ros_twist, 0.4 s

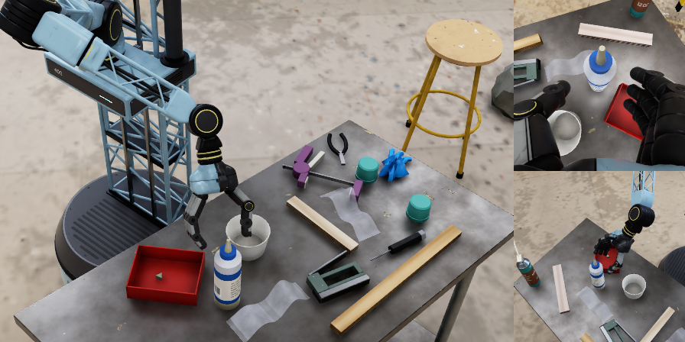R 357 733 204, 35 50 -79, 82 -57 0, 93, tips 0 -60 176, 30 56 178, 0 56 178, -30 56 178. Camera 1259 1466 1553, -58 -41 -70, -61 79 4

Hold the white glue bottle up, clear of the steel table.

twist: {linear: {x: 0.053, y: 0.072, z: -0.115}, angular: {x: 0.00, y: 0.00, z: 0.00}}
gripper: {position: 0.083}
thumb: {thumb_x: 0.000, thumb_y: -0.003, thumb_z: 0.000}
index: {index_x: 0.000, index_y: -0.012, index_z: 0.000}
middle: {middle_x: 0.000, middle_y: -0.011, middle_z: 0.000}
ring: {ring_x: 0.000, ring_y: -0.012, ring_z: 0.000}
